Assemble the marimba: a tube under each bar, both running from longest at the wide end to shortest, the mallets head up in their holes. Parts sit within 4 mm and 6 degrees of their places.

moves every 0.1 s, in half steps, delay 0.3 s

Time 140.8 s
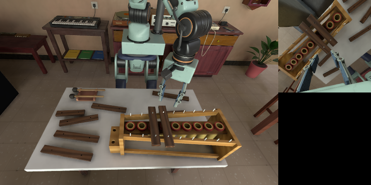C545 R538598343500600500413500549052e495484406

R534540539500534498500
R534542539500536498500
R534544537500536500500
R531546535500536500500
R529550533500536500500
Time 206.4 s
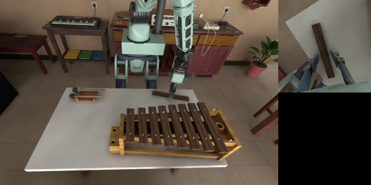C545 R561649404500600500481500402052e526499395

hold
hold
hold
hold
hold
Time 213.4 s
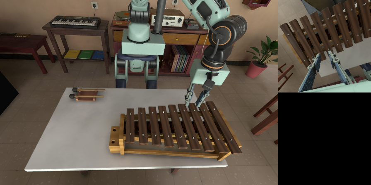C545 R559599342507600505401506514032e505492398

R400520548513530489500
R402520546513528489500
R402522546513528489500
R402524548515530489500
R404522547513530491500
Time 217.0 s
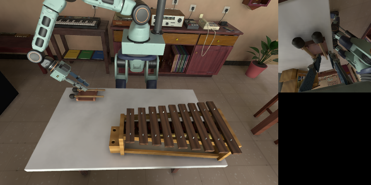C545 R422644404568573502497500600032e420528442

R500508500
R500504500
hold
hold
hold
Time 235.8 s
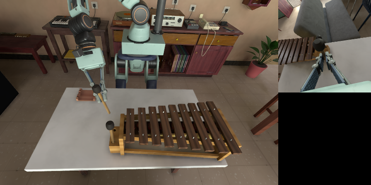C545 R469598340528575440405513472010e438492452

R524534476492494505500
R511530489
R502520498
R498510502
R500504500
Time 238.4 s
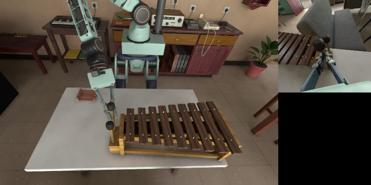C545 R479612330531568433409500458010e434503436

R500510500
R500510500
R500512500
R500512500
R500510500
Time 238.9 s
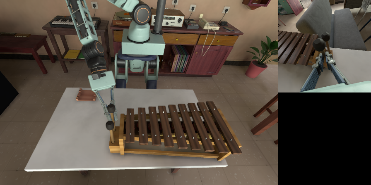C545 R479615330531568433409500458010e433505434

R498510500
R498510500
R500512500
R500512500
R500512500
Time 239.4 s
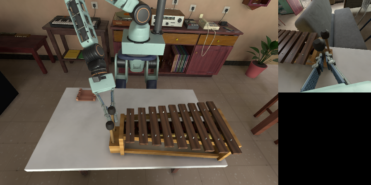C545 R479618330531568434409500458010e432507433

R500510500
R500508500
hold
hold
hold
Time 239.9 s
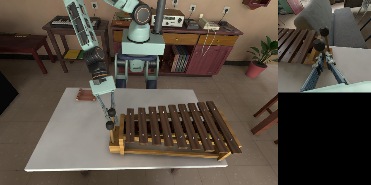C545 R479621330531568433409500458010e432510431

R500500500500500500512
hold
hold
hold
R499496506
R493488515
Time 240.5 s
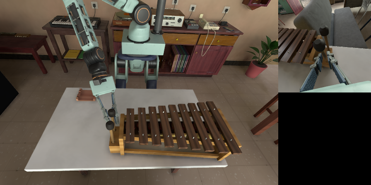C545 R479622330531568434409500458022e431510431

R488472523
R487458529
R487442531
R487424527
R488414523
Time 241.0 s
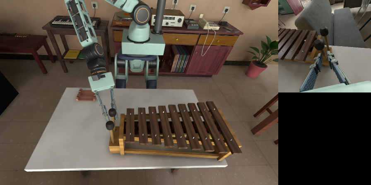C545 R477619333531568433409500458022e431508435

R490410521500500498500
R492420519
R493432515
R495450511
R498470504
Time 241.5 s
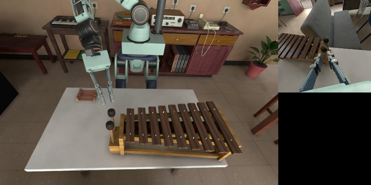C545 R474596341531568433409500458022e434497454

R498484500
hold
hold
R500500500
hold
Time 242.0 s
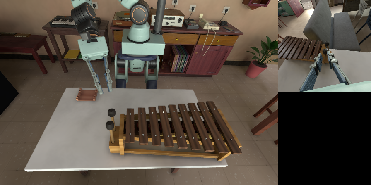C545 R472586343531568433409500458022e436493463

hold
hold
hold
hold
hold
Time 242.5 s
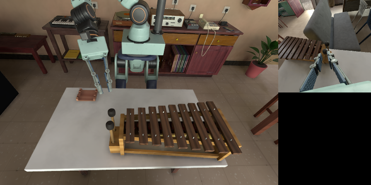C545 R472586343531568433409500458022e436493463

hold
hold
hold
hold
hold
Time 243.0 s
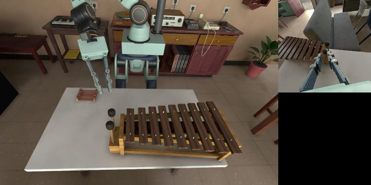C545 R472586343531568433409500458022e436493463

done
